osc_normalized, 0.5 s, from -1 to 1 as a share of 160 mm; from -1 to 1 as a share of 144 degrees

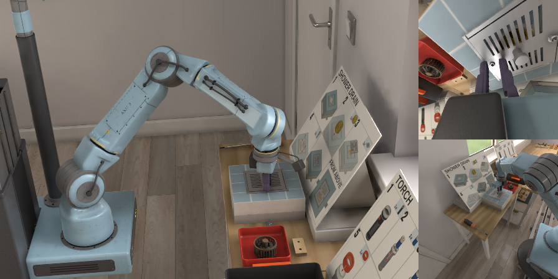R 573 -97 88, 0 0 -100, 31 95 0, 18. Base. Camera 404 -1583 1078, 1 87 -49, 100 -5 -5

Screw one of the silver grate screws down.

[0.048, 0.014, 0.003, -0.001, 0.000, 0.423, 0.51, 0.000, 0.000, 0.000]
